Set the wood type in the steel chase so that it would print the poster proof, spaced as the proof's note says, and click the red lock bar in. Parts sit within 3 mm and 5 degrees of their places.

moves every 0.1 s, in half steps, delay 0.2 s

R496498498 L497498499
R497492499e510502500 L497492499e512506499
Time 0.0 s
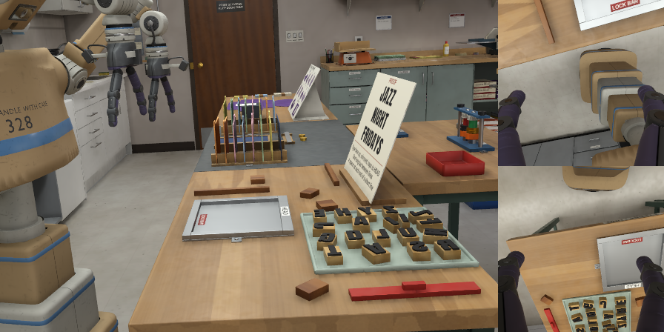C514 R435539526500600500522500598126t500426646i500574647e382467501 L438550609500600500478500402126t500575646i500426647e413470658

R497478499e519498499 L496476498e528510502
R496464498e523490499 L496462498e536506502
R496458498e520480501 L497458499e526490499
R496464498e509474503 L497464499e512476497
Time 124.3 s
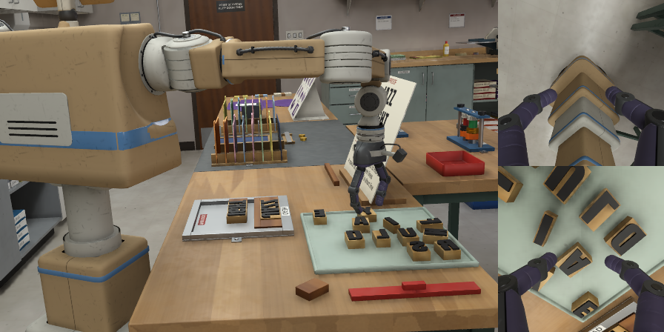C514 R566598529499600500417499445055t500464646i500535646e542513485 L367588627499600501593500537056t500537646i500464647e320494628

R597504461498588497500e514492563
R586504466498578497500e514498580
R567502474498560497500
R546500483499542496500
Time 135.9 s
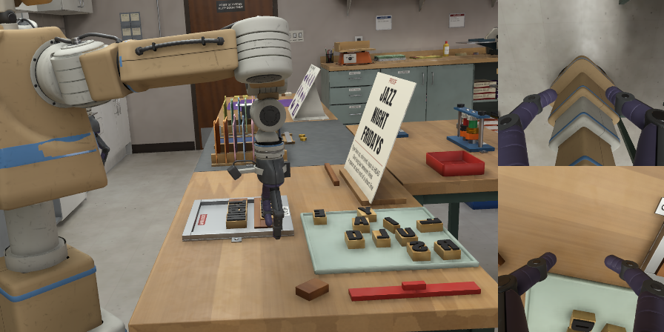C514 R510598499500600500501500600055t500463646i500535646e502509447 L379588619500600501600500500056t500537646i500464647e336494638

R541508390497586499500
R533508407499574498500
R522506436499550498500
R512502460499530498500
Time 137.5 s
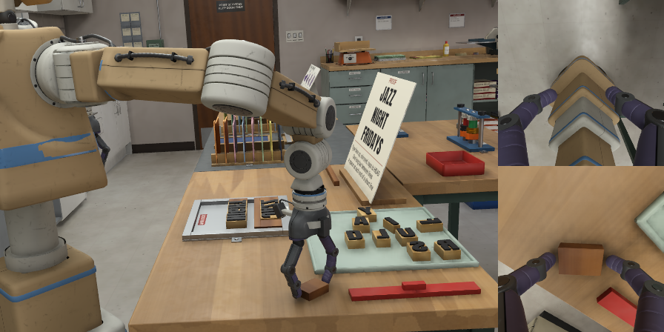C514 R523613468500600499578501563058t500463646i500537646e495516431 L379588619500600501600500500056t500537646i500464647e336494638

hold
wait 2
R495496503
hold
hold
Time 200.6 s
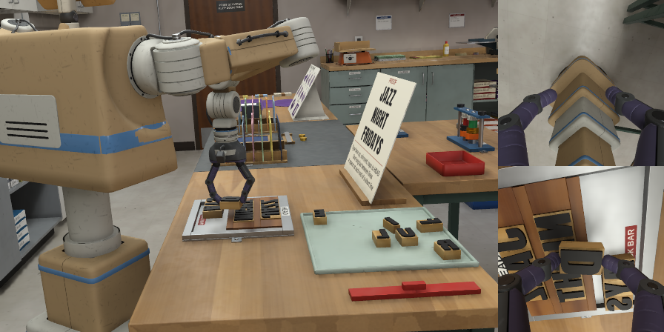C514 R478601566501600500401501512045t500469646i500531646e521507548 L379588632499600500597500524056t500537646i500464647e333494639

R472500502499488503500
R492498498500496500500
hold
hold
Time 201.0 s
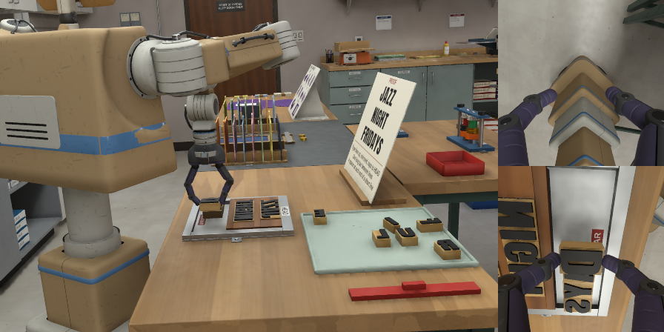C514 R470602567500600500400500501045t500469646i500531646e515508554 L379588632500600500597500524056t500537646i500464647e333494639

hold
hold
R502498496
R504498495
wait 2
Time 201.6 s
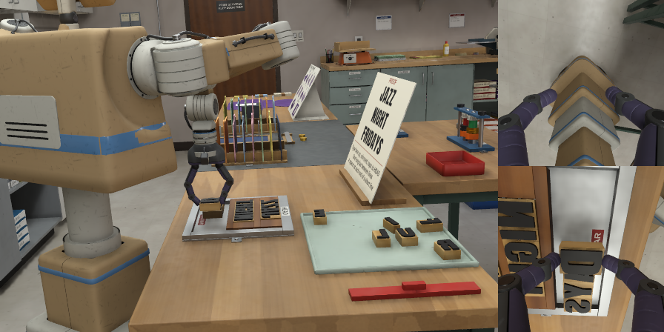C514 R470601567500600500400500501045t500469646i500531646e515508554 L379588632500600500597500524056t500537646i500464647e333494639

R501498497
hold
R501506497
R501522497503500501500
R500532500
R501532502
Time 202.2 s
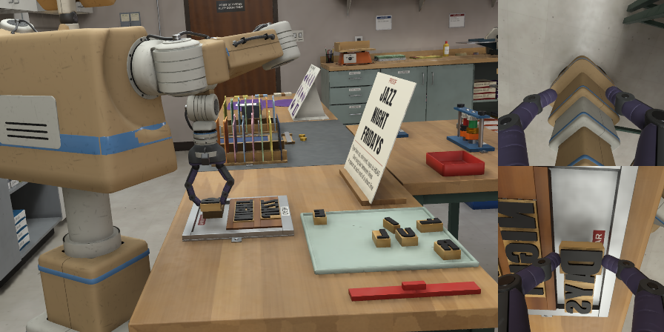C514 R470602567500600500400500501045t500469646i500531646e515509553 L379588632500600500597500524056t500537646i500464647e333494639

R499524503
R499514503
R500506500
hold
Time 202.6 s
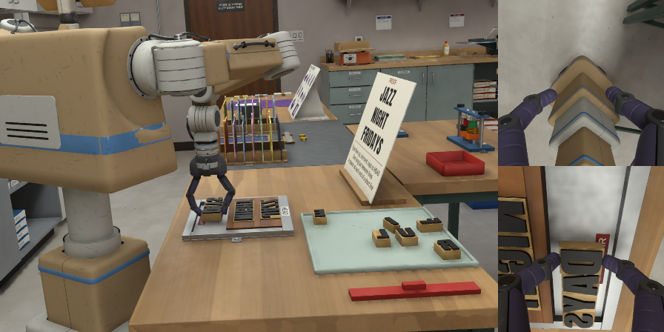C514 R471609568500600501400500501045t500469646i500531646e515514554 L379588632500600500597500524056t500537646i500464647e333494639

hold
Rt500509498i500486497
Rt500504499i500495499
Rt500499500i500501500
Rt500497500i500503500
R500498500t500496500i500503500
hold
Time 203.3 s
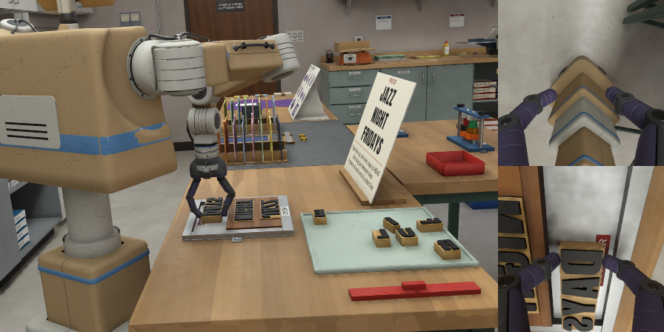C514 R471610568500600501400500501048t500468646i500532646e515515554 L379588632500600500597500524056t500537646i500464647e333494639

R501496497
R501480497
R504460495t500498500
R522454490500508500500
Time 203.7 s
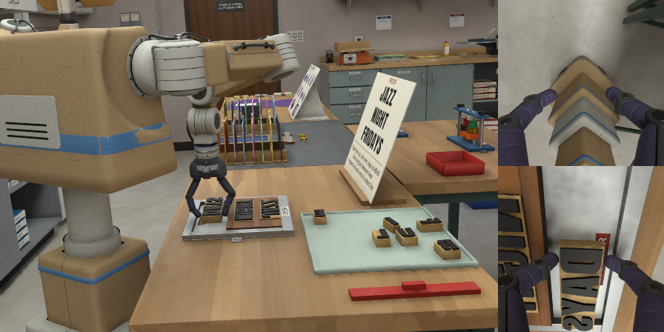C514 R470610568500600501400500501052t500466646i500535646e515514554 L379588632500600500597500524056t500537646i500464647e333494639

R548460482500518500500
R580470472500528500500e557472432
R606480464498538501500e573476404
R620486459498544501500
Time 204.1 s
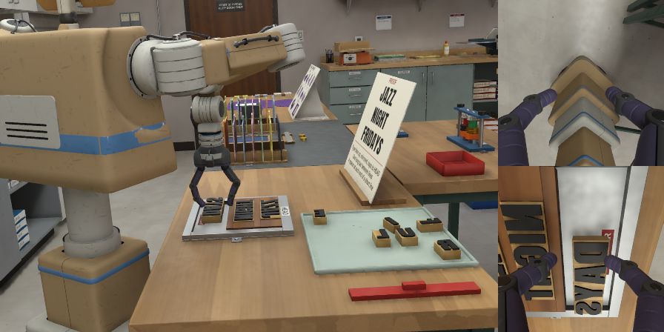C514 R478601566500600501400500510054t500464646i500535646e524507545 L379588632500600500597500524056t500537646i500464647e333494639

R628488456500546500500
R629490455499546498500
R632490456499548498500
R630492457499546498500
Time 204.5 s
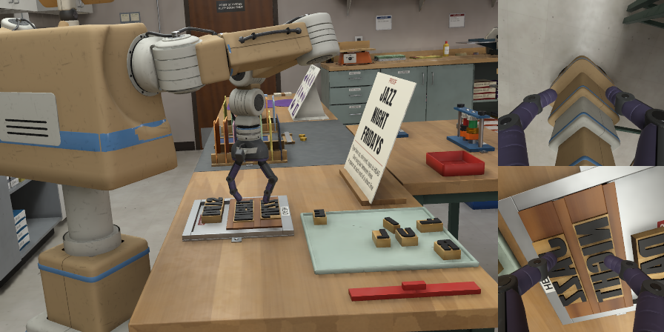C514 R504598558500600501409499541054t500464646i500535646e537506519 L379588632500600500597500524056t500537646i500464647e333494640

R629496455499546498500
R628500456499546498500
R629500458499548498500e501502456
R629502458501548497500e499502477
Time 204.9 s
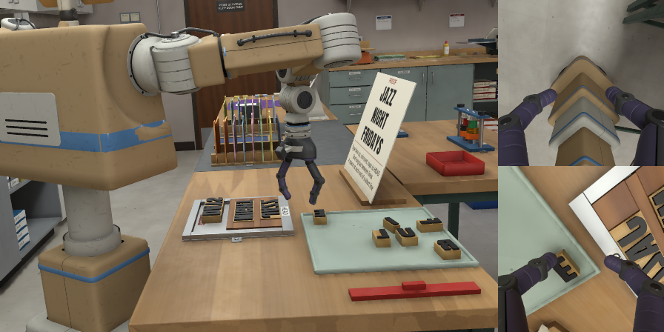C514 R533598549499600500429499570054t500464646i500535646e541508499 L379588632500600501597500524056t500537646i500464647e333494640

R627504459501546497500e499506496
R618506460499542498500e501506516
R603508466499538498500
R581504476499530496500
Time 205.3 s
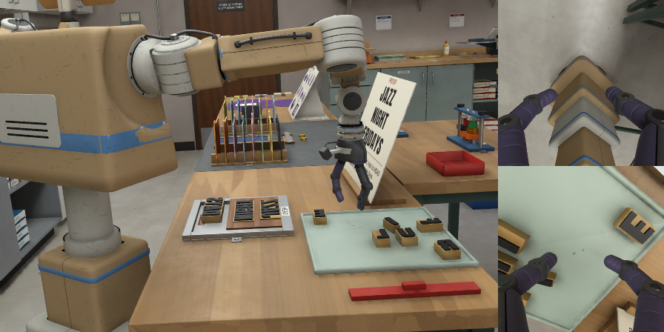C514 R561599540498600500458499591054t500464646i500535646e541508496 L379588631500600501597500524056t500537646i500464647e333494639

R555502484499520496500
R527500494499510496500
hold
R498496501
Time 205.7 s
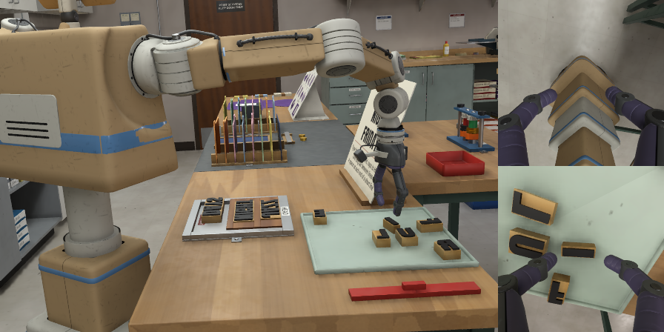C514 R576601536499600500475499597054t500464646i500535646e541510501 L380588632499600501597500524056t500537646i500464647e333494639

hold
R497498499500500500500
R493512500
R488528501
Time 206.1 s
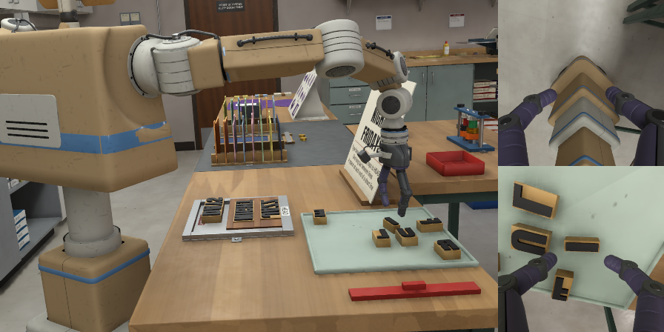C514 R578601535500600500477500597054t500464646i500535646e541510501 L379588631499600501597500524056t500537646i500464647e333494639

R490536500
R494534499
R496520498
hold
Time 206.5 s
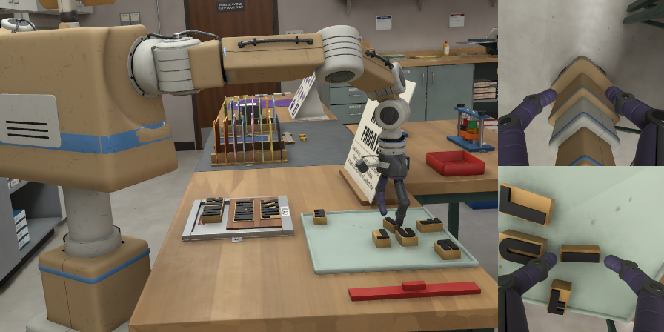C514 R576608536500600500477500597054t500464646i500535646e541514502 L379588631499600501597500524056t500537646i500464647e333494639

hold
R497496499
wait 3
R496494501
hold
hold
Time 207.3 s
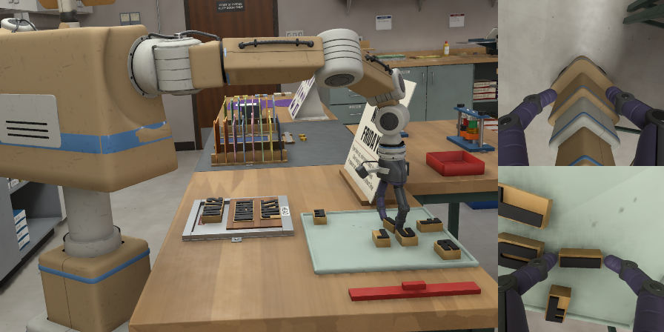C514 R576610536500600500477500597054t500464646i500535646e541515502 L379588632499600501597500524056t500537646i500464647e333494639

hold
Rt500505500i500495500
hold
Rt500505500
Rt500501500i500499500
Rt500504499i500493499
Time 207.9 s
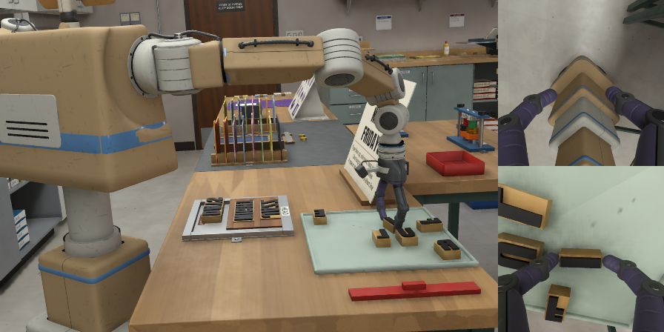C514 R576609536500600500477500597047t500468646i500532646e541514502 L379588631499600501597500524056t500537646i500464647e333494639

Rt500509498i500487497
Rt500512497i500483496
hold
R494486499t500512497i500483496
R494462499
R487450502499496498500
R466454511500488500500
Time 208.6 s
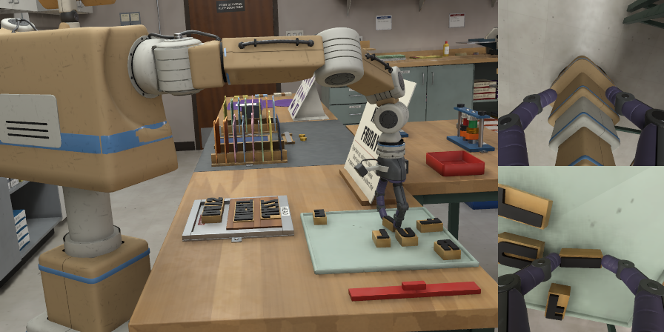C514 R576608536500600500477500597045t500469646i500531646e541514502 L380588632499600501597500524056t500537646i500464647e333494639

R438468519500478500500
R410480528498466501500e500482483
R390484534498460501500
R377486536500456500500
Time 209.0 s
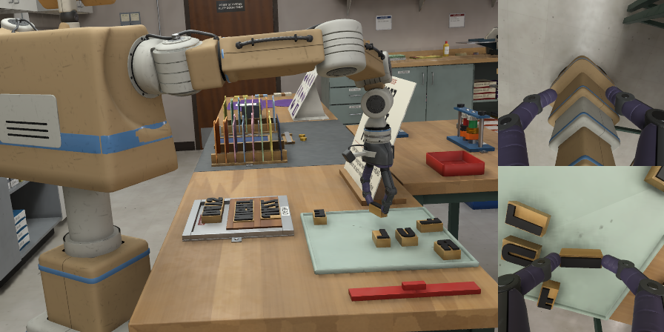C514 R564599539500600500461500592045t500469646i500531646e541509496 L379588631499600501597500524056t500537646i500464647e333494639

R373490534501454502500
R370492536499452503500
R367494535499452503500e498488557
R366498534499452503500
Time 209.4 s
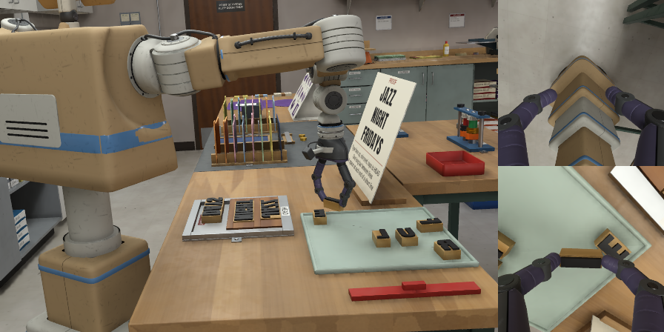C514 R538598547501600500433501574045t500469646i500531646e541507498 L379588631499600501597500524056t500537646i500464647e333494639

R362500532499452503500
R365502529499454503500
R363506531499452503500
R361508530499452503500e452500632
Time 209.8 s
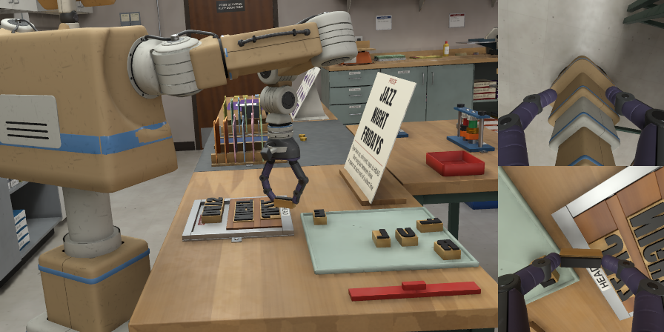C514 R509598554501600500412501547045t500469646i500531646e538506516 L379588632499600501597500524056t500537646i500464647e333494639

R364510528499454503500
R375510523499458503500
R395510516499466503500e425498595
R425506510501476502500e440490565
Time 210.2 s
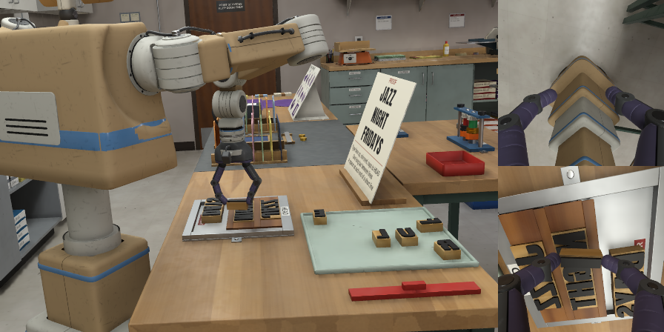C514 R481600559501600499401501514045t500469646i500531646e524507544 L379588632499600500597500524056t500537646i500464647e333493640

R455502504501484502500e462494536
R481500501
hold
hold
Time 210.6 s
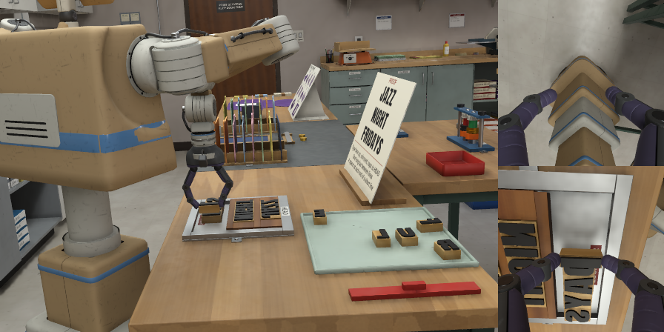C514 R469601561500600500400500501045t500469646i500531646e514505554 L379588632500600501597500524056t500537646i500464647e333494639

hold
hold
hold
R502498496
hold
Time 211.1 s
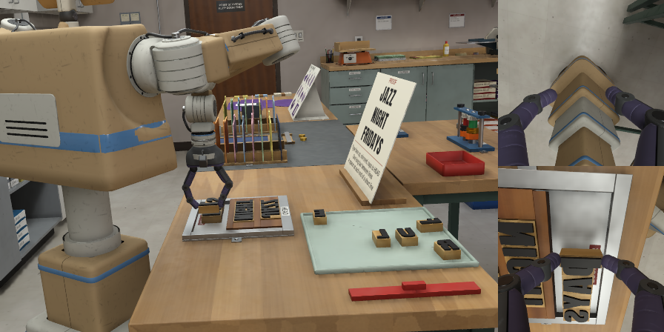C514 R470602561500600500400500501045t500469646i500531646e515506553 L379588632500600500597500524056t500537646i500464647e333494639

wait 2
R502498496
R504502495
R504514495
R502526496
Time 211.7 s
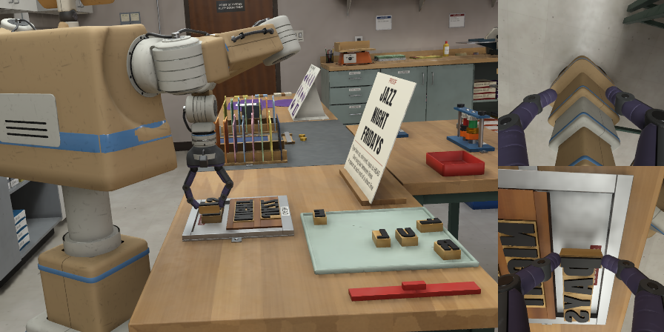C514 R470602561500600500400500501045t500469646i500531646e515506553 L379588632500600500597500524056t500537646i500464647e333494639

R502530499
R501528502
R499518503
R498510501
